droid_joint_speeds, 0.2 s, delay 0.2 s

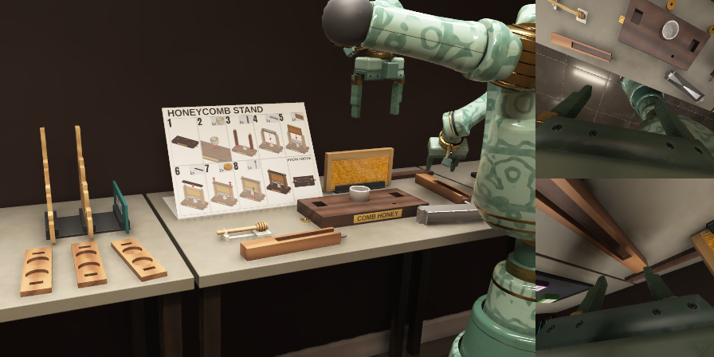R joints 59 61 -96 125 65 -121 -6, 367 -366 82, 33 -54 -78, 85 52 0, 65. L joints 109 43 -92 126 138 -110 97, 361 154 321, 1 0 -100, -36 -93 0, 110. Torso joints 381. Base. Camera -179 1292 509, 57 -77 -28, -80 -60 2

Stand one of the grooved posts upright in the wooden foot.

[-0.03, 0.12, -0.17, 0.07, -0.62, 0.35, -0.40, 0.41, 0.00, 0.00, 0.00, 0.00, 0.00, 0.00, 0.00, 0.00, 0.000, 0.000, 0.000, 0.00]
